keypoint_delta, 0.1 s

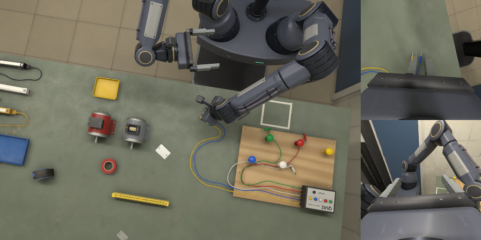R 101 905 371, 99 7 10, 10 -5 -99, 110. L 97 1186 213, -27 95 17, 54 0 84, 18. Base. Camera 2056, -1 99 15, 100 1 0

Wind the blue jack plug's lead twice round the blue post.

R500500500500500500500500500 L500509500 B500500500
